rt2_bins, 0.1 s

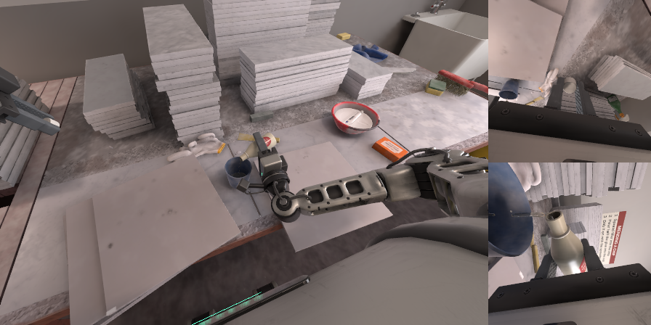R 457 -201 918, 100 -8 5, -4 13 99, 41. L 508 230 1077, 32 -19 -93, 90 35 25, 21. Base. Head -21 52. Camera 111 -27 1310, 58 -22 -78, -35 -94 0

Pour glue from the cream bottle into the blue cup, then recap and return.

0 128 128 128 128 128 128 175 128 128 128 128 128 128 254 128 128 128 128 128
